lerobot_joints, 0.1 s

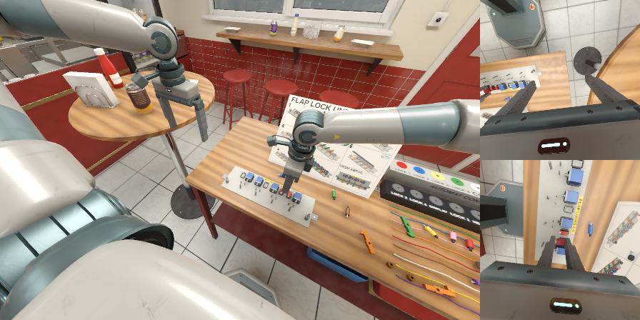R joints 100 10 -106 109 -85 74 6, 485 41 76, -1 -1 -100, 100 2 -1, 25. L joints -17 119 20 126 113 -75 43, 429 408 229, 0 0 -100, 0 100 0, 128. Torso joints 711. Base. Camera 124 40 574, 59 32 -75, 48 -88 0
{"right_j1.pos": 99.9, "right_j2.pos": 9.9, "right_j3.pos": -106.2, "right_j4.pos": 109.5, "right_j5.pos": -85.1, "right_j6.pos": 73.8, "right_j7.pos": 6.3, "right_grip.pos": 19, "left_j1.pos": -17.2, "left_j2.pos": 119.3, "left_j3.pos": 20.5, "left_j4.pos": 126.5, "left_j5.pos": 113.4, "left_j6.pos": -74.6, "left_j7.pos": 43.0, "left_grip.pos": 100, "t1.pos": 711.1, "forward.pos": 0.0, "left.pos": 0.0, "turn_left.pos": 0.0}

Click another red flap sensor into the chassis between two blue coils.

{"right_j1.pos": 97.5, "right_j2.pos": 1.2, "right_j3.pos": -105.6, "right_j4.pos": 99.6, "right_j5.pos": -84.9, "right_j6.pos": 73.4, "right_j7.pos": 6.4, "right_grip.pos": 0, "left_j1.pos": -17.1, "left_j2.pos": 119.4, "left_j3.pos": 20.6, "left_j4.pos": 126.4, "left_j5.pos": 113.6, "left_j6.pos": -74.6, "left_j7.pos": 43.0, "left_grip.pos": 100, "t1.pos": 710.5, "forward.pos": 0.0, "left.pos": 0.0, "turn_left.pos": 0.0}
